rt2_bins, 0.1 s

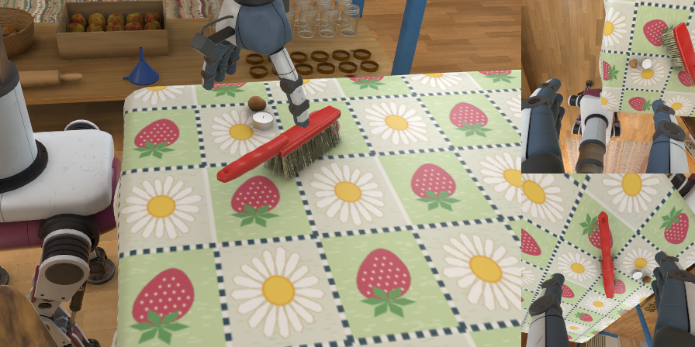R 517 -370 175, 8 11 -99, -64 77 3, 126, tips 0 -75 145, 23 74 147, 0 74 147, -23 74 147. L 528 -56 248, 0 0 -100, 0 -100 0, 126, tips 0 76 145, 23 -74 147, 0 -74 147, -23 -74 147. Camera 395 -1027 581, 15 76 -63, 99 -16 4

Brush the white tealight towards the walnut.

1 128 128 128 128 128 128 0 128 128 128 128 128 128 128 128 128 128 128 128 128 128 128 128 128 128 0 128 128 128 128 128 128 128 128 128 128 128 128
